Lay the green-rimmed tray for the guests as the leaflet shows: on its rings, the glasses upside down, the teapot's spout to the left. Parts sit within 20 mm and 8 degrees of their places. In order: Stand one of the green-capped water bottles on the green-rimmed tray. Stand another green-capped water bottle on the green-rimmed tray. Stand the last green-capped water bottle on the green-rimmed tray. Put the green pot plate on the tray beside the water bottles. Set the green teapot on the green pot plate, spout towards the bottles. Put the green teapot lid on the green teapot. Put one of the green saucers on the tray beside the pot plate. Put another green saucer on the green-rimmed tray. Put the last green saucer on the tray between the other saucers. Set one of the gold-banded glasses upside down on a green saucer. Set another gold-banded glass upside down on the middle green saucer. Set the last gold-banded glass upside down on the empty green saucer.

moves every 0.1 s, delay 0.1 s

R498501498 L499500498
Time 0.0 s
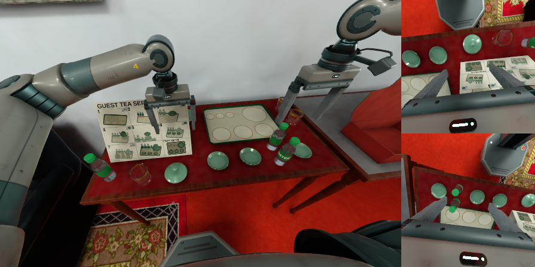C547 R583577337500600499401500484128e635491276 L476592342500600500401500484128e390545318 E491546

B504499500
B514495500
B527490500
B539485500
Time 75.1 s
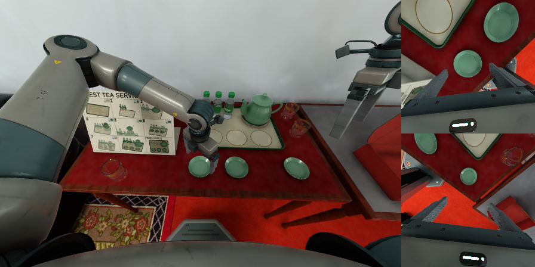C550 R614579318514596476586500551128e657514268 L501631319500600500572500430128e423535337 E500550

R496573499e507539512
R497573499e507541511
R498573499e505541512
R498571498e503537511
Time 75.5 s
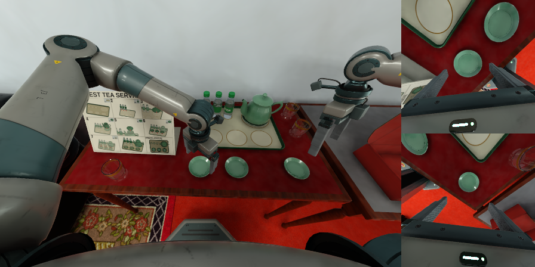C550 R613606318514596476586500551128e660529272 L501631319500600500572500430128e423535337 E500550

R499568498e502536510 L499499499
R498559498e500529510
R499548499e500523508
R499530499
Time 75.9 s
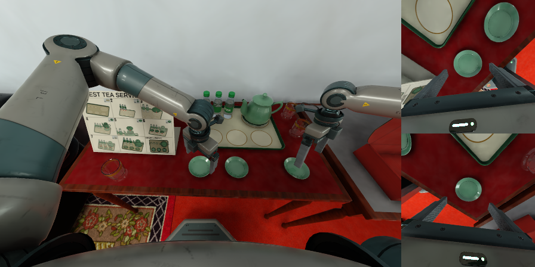C550 R613626318514596476586500551128e660539275 L501631319500600500572500430128e423535337 E500550

hold
hold
hold
hold
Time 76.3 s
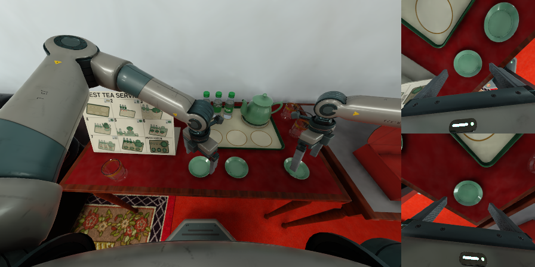C550 R613631318514596476586500551128e660541276 L501631319500600500572500430128e423535337 E500550

hold
hold
R498498500
hold
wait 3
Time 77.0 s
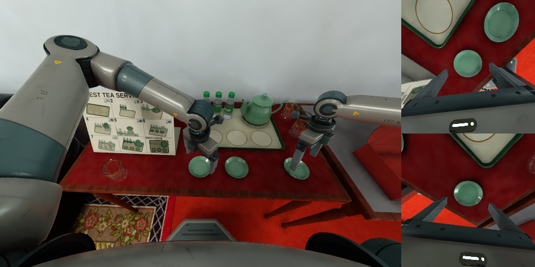C550 R613630318514596476586500551128e660541276 L501631319500600500572500430128e423535337 E500550

R500512499
R500525498500499500500
R501533497e498518507
R500531498e497518508
R500524498
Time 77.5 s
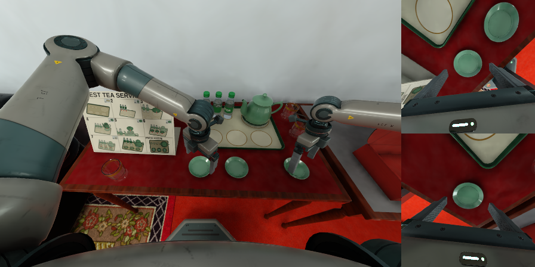C550 R613638318514596476586500551128e660545277 L501631319500600500572500430128e423535337 E500550

R499517499
R499511499
R499507499
R499504499
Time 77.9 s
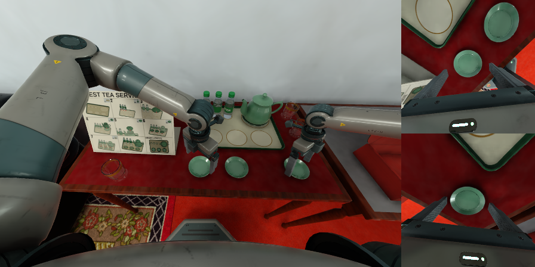C550 R613644318514596476586500552128e659547278 L501631319500600500572500430128e423535337 E500550

hold
hold
hold
R500499499500500499460
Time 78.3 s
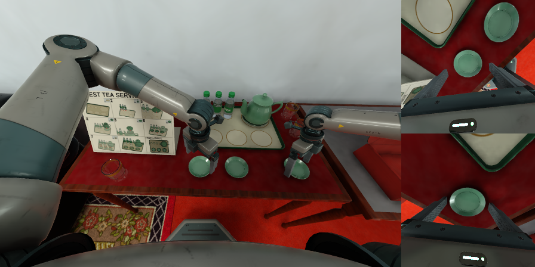C550 R613645318514596476586500552128e659547278 L501631319500600500572500430128e423535337 E500550

R500499499500500499460
R500499499500500500460
R499499499500500500490
R499493499500500500490
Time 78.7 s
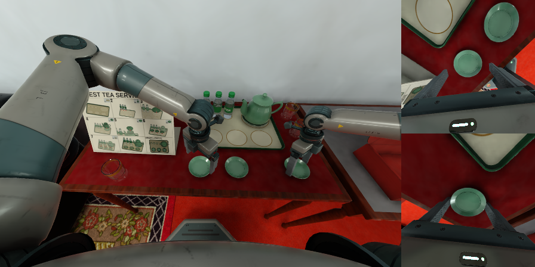C550 R613645318514596476586500552106e659547279 L501631319500600500572500430128e423535337 E500550

R499483499500500500490
R495470505
R490461514
R481461527
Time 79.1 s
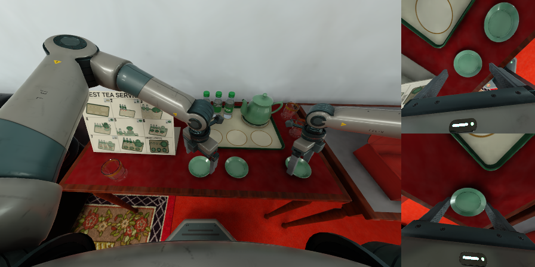C550 R613641318514596476586500551106e660546277 L501631319500600500572500430128e423535337 E500550

R473467541e477481542
R466476551e468482554
R463483556e462485558
R462489558e459490557
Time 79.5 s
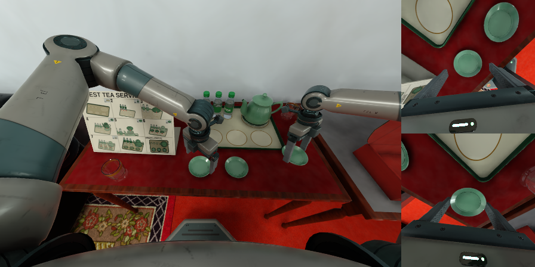C550 R604630332514596476586500551106e651539293 L501631319500600500572500430128e423535337 E500550

R462493558
R462498557
R463503555
R468511547
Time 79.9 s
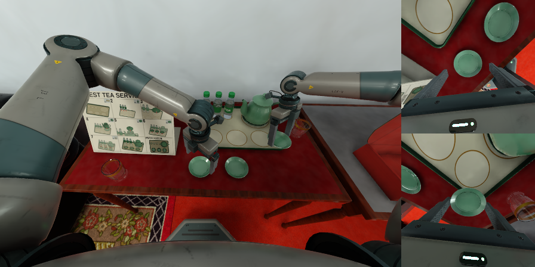C550 R594628348514596475586501551106e640538306 L501631319500600500572500430128e423535337 E500550

R476518535
R485519521
R492513510
R497506503
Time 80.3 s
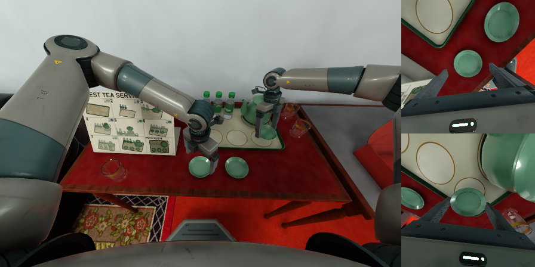C550 R585633361514596475586501551106e629541316 L501631318500600500572500430128e424535336 E500550

hold
hold
hold
hold
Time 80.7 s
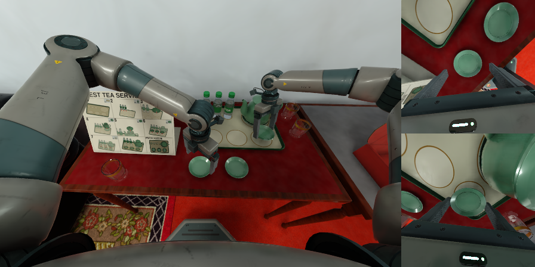C550 R584635362514596476586500552106e628542317 L501631318500600500572500430128e423535337 E500550

hold
R499503499 L500513500
R500508499 L500525501
R500515499 L501533501
R500519499 L500530501
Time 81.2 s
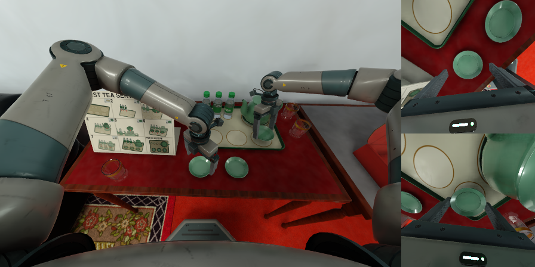C550 R585636362514596476586500552106e628543318 L501636319500600500572500430128e424538337 E500550

R499519499e494508505 L500524500
R499516499e494507505 L499518500e503513501
R499511499 L499512499
R499507499 L499508499
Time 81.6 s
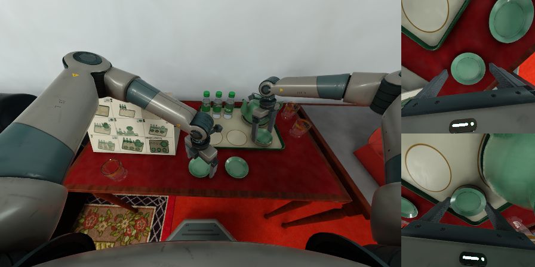C550 R585643362514596476586500551106e627545318 L501644319500600500572500430128e425545338 E500550

R499504499
hold
hold
R499500499500500500514 L499500499501500500460
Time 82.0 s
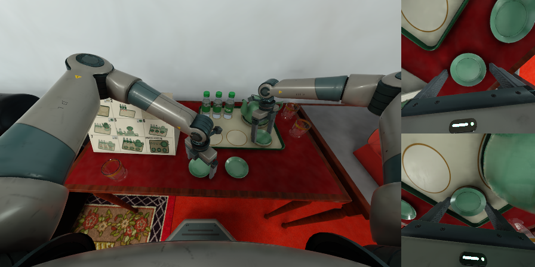C550 R585644362514596476586500551106e627546319 L501645319500600500572500430128e425546338 E500550

L499499499501500500460
L499499499500500500460
L500499499500500500490
L500499499500500500490
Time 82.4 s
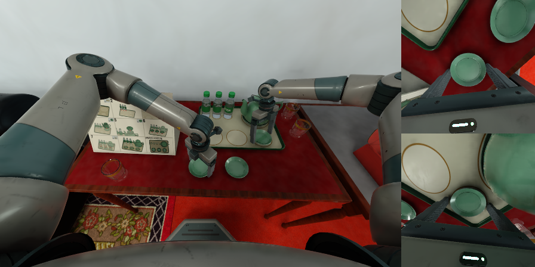C550 R585644362514596476586500551120e627546319 L501645319500600500572500430106e425546338 E500550

L500499499500500500490
hold
hold
R499497499 L499498499
R499488499 L499489499
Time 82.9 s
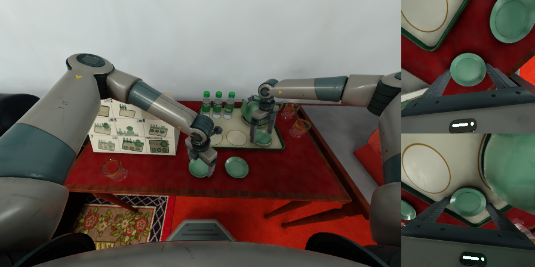C550 R585644362514596476586500551120e627546319 L502645319500600500572500430106e426546338 E500550

R499477499501500500500 L499479501
R499464500505500502500 L502467508
R498457501508500504508 L505461517
R498456501509500505500 L511463532e499475498
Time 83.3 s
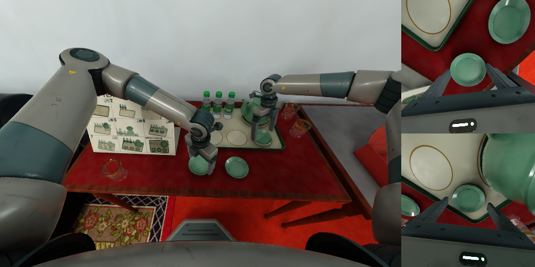C550 R585635363512597480586500551120e630542316 L502637321500600500572500431106e425540337 E500550

R498461501507500505500 L516469544e505482499
R498474501505500503500 L519479554e510489500
R499486501 L521485559
L521491561
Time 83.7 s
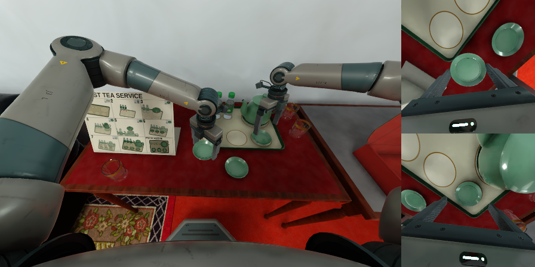C550 R584626363508599487586500551128e634538312 L507630335499600499572500430106e426536337 E500550

R499497499 L521495561
L520501559
L518507554
L514515542
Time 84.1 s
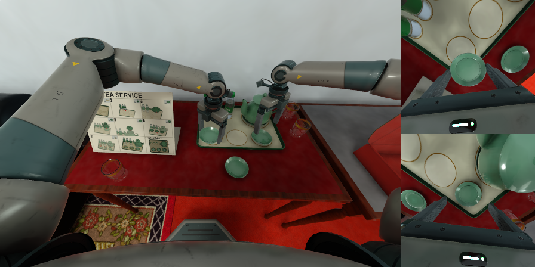C550 R584625363508599487586500552128e635537311 L514628354499600499572500430106e433537338 E500550

L509521528
L504518514
L501510506
hold
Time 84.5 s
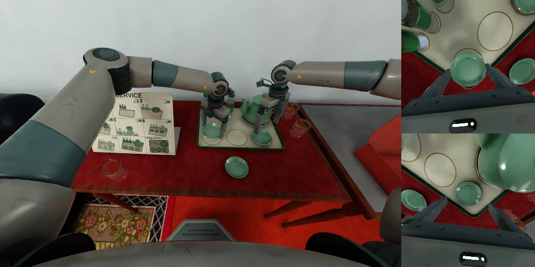C550 R584625363508599487586500552128e635537311 L517634364499600499572500431106e439543339 E500550

hold
hold
L499503499
L499508499
L499515499
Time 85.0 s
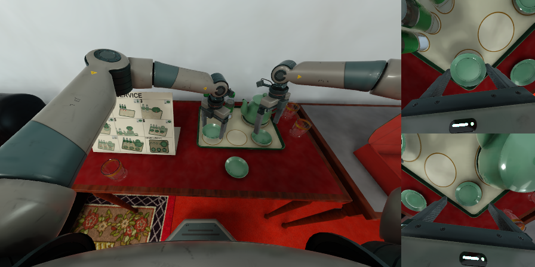C550 R584625363508599487586500552128e635537311 L517635364500600500572500431106e439543339 E500550

L500520499500501499500
L500520498
L499517498
L499512499501500500500
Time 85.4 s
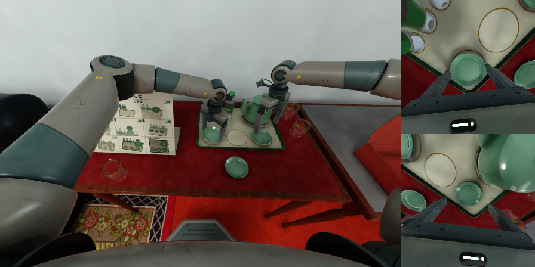C550 R584625363508599487586500552128e635537311 L517641364500600500571500430106e439547339 E500550

L499508499
L499504499
L499501499500500500514
hold
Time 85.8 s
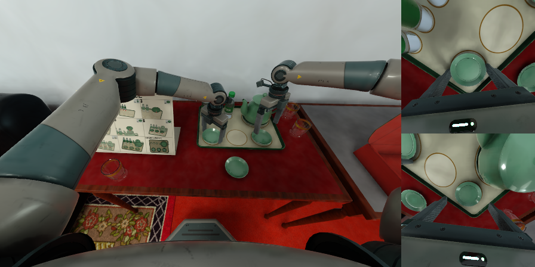C550 R584625363508599487586500552128e635537311 L517644364500600500571500430110e440549339 E500550

hold
hold
R498498498 L499497499
R492498491 L499488499
R484497483 L499475498500499500500
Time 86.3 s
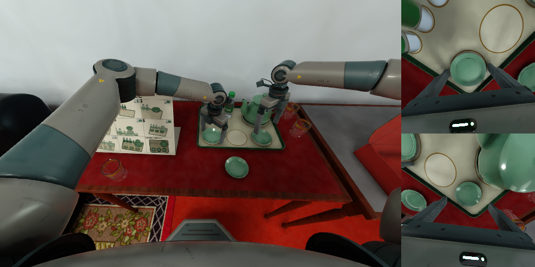C550 R584625363508599487586500551128e635537311 L517644364500600500571500430120e440550339 E500550

R474497472 L496459496500496500500e495474499
R466496463 L490448491499493501500e491466498
R460496456 L480444483498490502500e481462496
R456496452 L469447472497489502500e470464494
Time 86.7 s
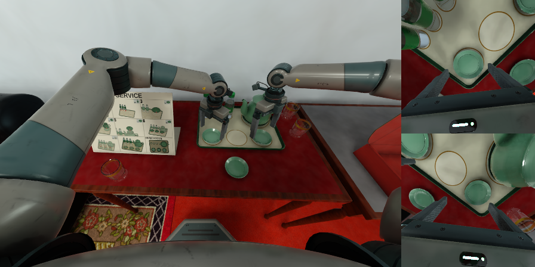C550 R574624353508599487586499551128e634536311 L515630362499600500576500435120e436539339 E500550

R454496450499500500500 L458458463497488502500e457467491
R453496449 L450469457497488502478
R453498449e480494516 L446480453497487502500
R453500449 L444488451496487502500
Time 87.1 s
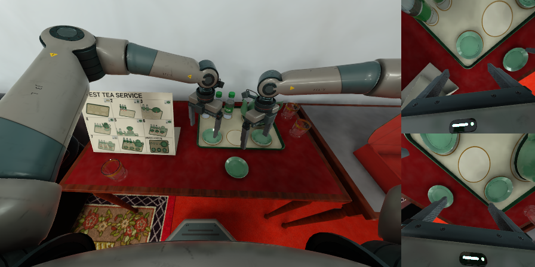C550 R562623339509599487586499552128e631534314 L503619352498600497583500444103e426531336 E500550

R455505451 L443494452496487502500
R459510454 L441497453496487502500
R467516463 L439498455496487502500
R477520473 L437498457496488502500
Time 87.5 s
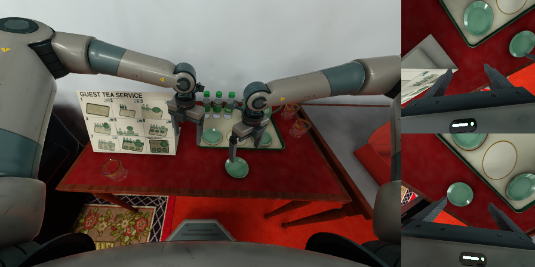C550 R548625323509599487586499552128e623533320 L485616337497600494590500457098e408527331 E500550

R487516485 L436498460496488502500e438498470
L435498463496488501500e438500465
R498503497 L434498466496487501500e437502460
L433499468495487501500e436506455
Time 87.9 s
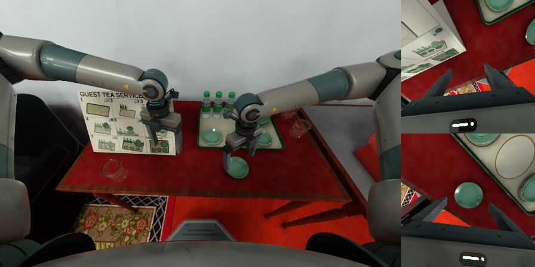C550 R544630318509599487586500551128e618537324 L465616324497599490595500469098e388526321 E500550

L432499470495487502500e436507450
L431498473496488501500
L431498475496488501500
L431497477496488501500
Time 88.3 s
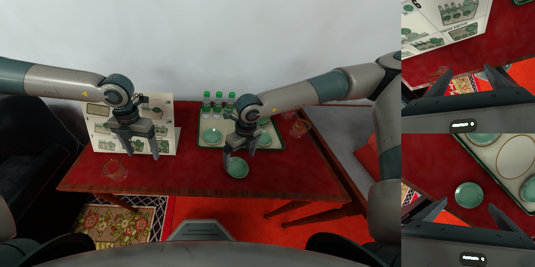C550 R544631318508599486586500551128e619538324 L443615315498599485599499483098e367528305 E500550

L432498478496488501500
L435498479497488501500e457518433
L444498482497491501500e467514442
L455498486498493501500
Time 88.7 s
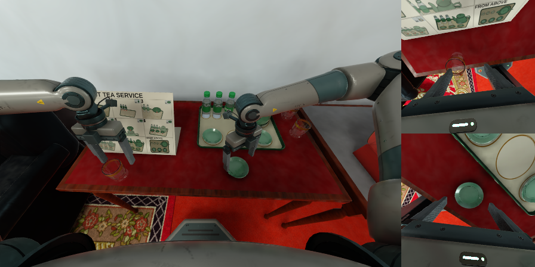C550 R544631318508599487586500551128e619538324 L421615308501598481600499497098e350534283 E500550

L472498491
L486499495
hold
hold
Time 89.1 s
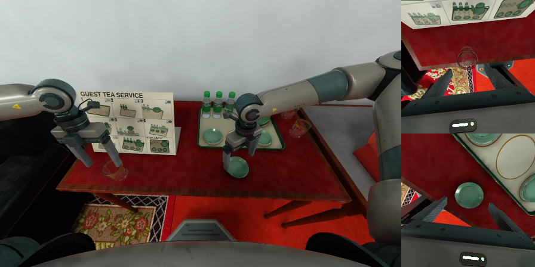C550 R544630319508599487586500551128e619537324 L412615306501598479600499501098e343537269 E500550

hold
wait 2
R502500499
L502499500
hold
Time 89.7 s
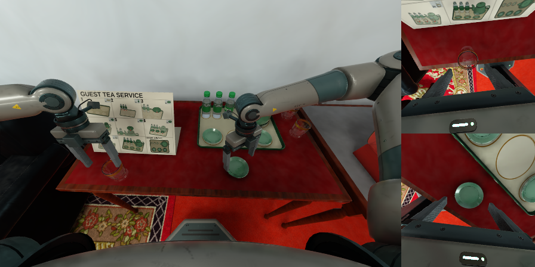C550 R544630319508599487586500552128e619537324 L412615305501598479600499501098e343537270 E500550

hold
hold
hold
R503513499500501500500
R504526499e501515502
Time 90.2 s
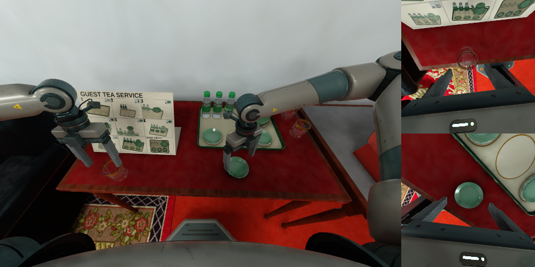C550 R544631319508599487586500552128e619538324 L412615306501598479600499501098e343537270 E500550

R504533499
R503531500
R502524500
R501518499
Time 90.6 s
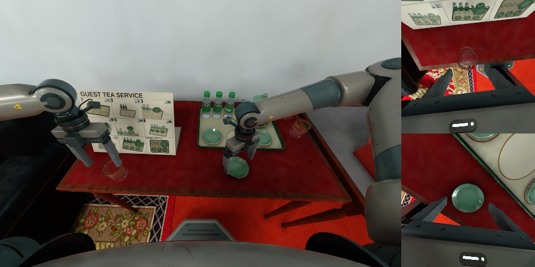C550 R545641319509599486586500551128e619544325 L412615306501598479600499501098e343537270 E500550

R501512499
R501509499
hold
hold
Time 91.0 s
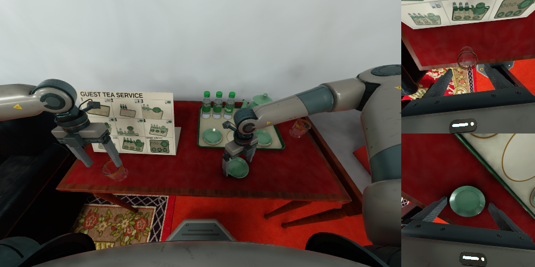C550 R545645319508599486586500551128e618547325 L412615306501598479600499501098e343537270 E500550

R500500499
R500499499500500501460
R500499499500500501460
R501499499500500500460
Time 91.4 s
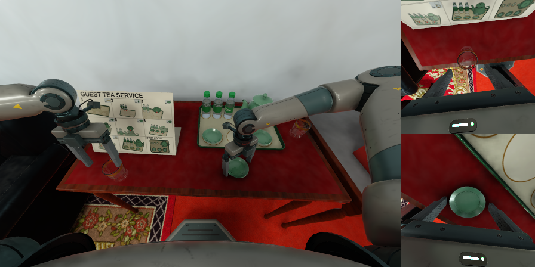C550 R545645319508599486586500551105e619547325 L412615306501598479600499501098e343537270 E500550

R501500499500500500460
R501498499500500500490
R501488499500500500490
R501476501500500500490
R502463513e504473496
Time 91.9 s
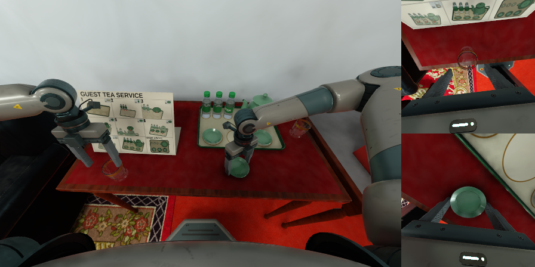C550 R545644319508599486586500551105e619546325 L412615306501598479600499501098e343537270 E500550

R505458527
R508462545
R510471558 L501499499
R511481567
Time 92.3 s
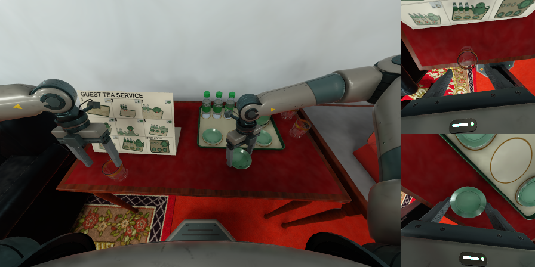C550 R547632328508599486586500551105e621538323 L412615306501598479600499501098e343537270 E500550

R512489571e490498506
R512497571e486501509
R512505567
R509515553
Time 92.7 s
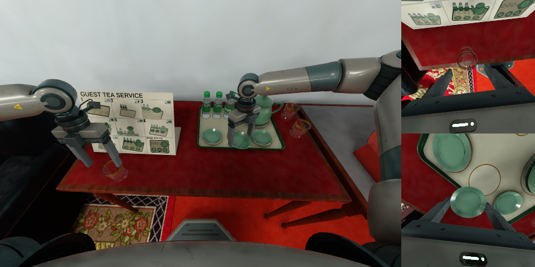C550 R550628351508599485586501551105e617537325 L412615306501598479600499501098e343537270 E500550

R507522537
R504519519
R503511508
hold
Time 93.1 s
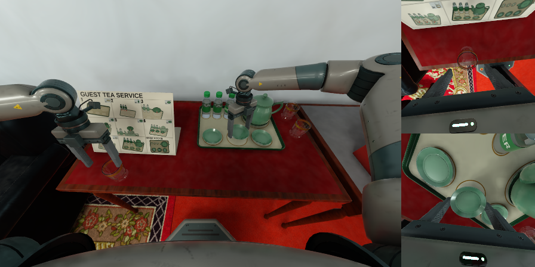C550 R552634363508599486586500551105e614542327 L412615305501598479600499501098e343537270 E500550

hold
hold
hold
R500504500 L501507500
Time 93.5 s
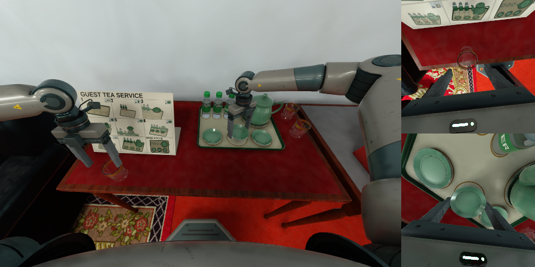C550 R552635363508599486586500551105e614542327 L412615305501598479600499501098e343537270 E500550

R500509500 L501515500
R500516500 L502525501500500501500
R500519500 L502531502
R500519499 L501532501
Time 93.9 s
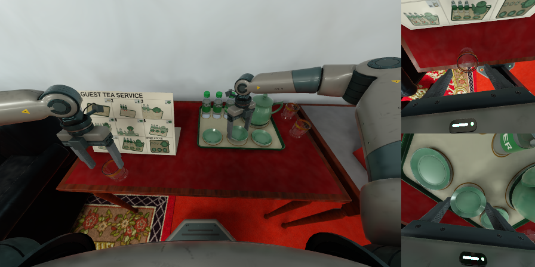C550 R552638364508599486586500551105e614543328 L412620306500598479600500501098e344538271 E500550

R500517499 L501529501
R500512499 L501523500
R500508499 L501517499
R501504499 L501512499
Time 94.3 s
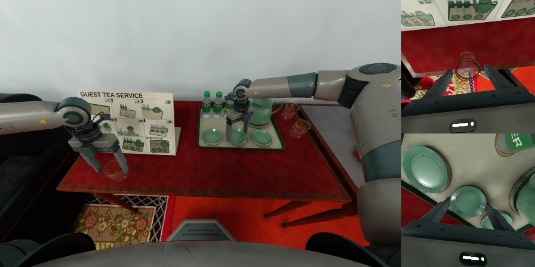C550 R552644363508599486586500551105e613547328 L412630306500598479600500501098e344542274 E500550

R501502499501500500515 L501508499501500500460
L501504499500500500460
L500501499500500500460
L501500499500500500490
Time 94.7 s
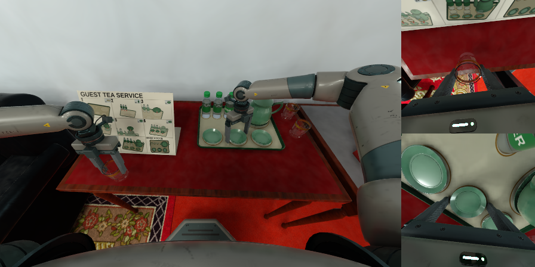C550 R552645364508599487586500551120e613548328 L412632306500598479600500501069e345543274 E500550

L501500499500500500490
L501500499500500500490
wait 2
R501497499 L500498499
R501488499 L500489499
R500477498499500502500 L502477499500500498500e499491495
R494465494496503509500 L511464502501500489500e495491484
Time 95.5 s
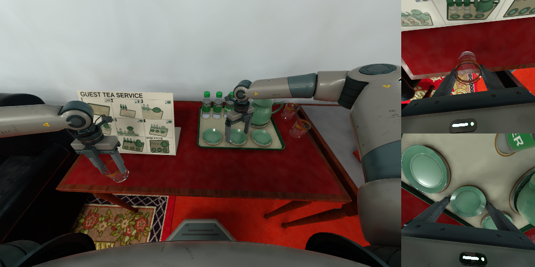C550 R552643363508599487586500551120e613547328 L412631306500598479600500501069e344543274 E500550

R488458488492507517500 L523456505502500479500
R481455481490511524500 L536456510503501471500
R475456477489512528500 L544459513503501467500
R472458473489513529500 L550462516503501466500
